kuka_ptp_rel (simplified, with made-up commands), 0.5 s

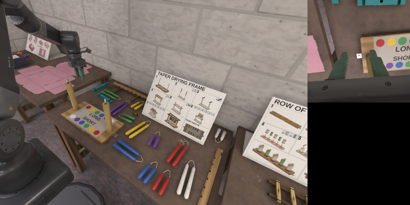R joints -39 44 74 0 62 39, 533 297 194, -1 -1 -100, 0 -100 1, 40. Torso joints 448. Base. Camera 88 -502 649, 69 39 -61, 55 -83 8

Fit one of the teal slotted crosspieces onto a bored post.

PTP_REL {A1 3.39, A2 18.26, A3 -24.94, A4 0.23, A5 6.46, A6 -3.44}
GRIP(37.0)
